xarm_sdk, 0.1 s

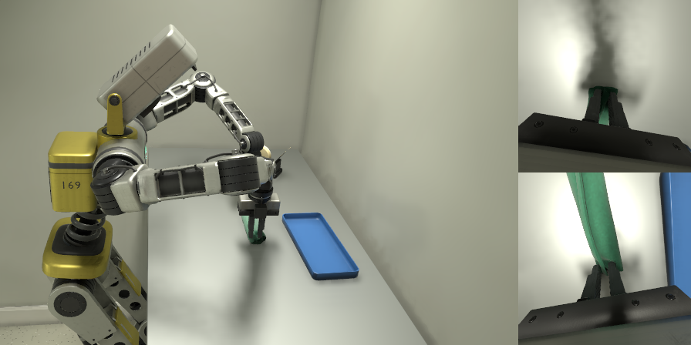R 419 -69 31, 0 6 -100, 100 -2 0, 15. L 429 147 17, 0 0 -100, 100 -2 0, 15. Base. Camera 135 -1322 795, 20 89 -41, 98 -18 9
right.set_servo_cartesian([419.5, -69.1, 30.8, 179.9, -3.6, 89.1])
right.set_gripper_position(114)
left.set_servo_cartesian([429.0, 147.1, 16.6, 179.8, -0.2, 88.9])
left.set_gripper_position(114)
base.move(0.0, 0.0, 0.0)

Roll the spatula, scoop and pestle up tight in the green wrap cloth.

right.set_servo_cartesian([418.6, -60.2, 31.8, 180.1, -12.0, 89.0])
left.set_servo_cartesian([429.2, 147.0, 16.4, 179.8, -0.3, 88.9])
base.move(-0.1, 0.0, 0.0)
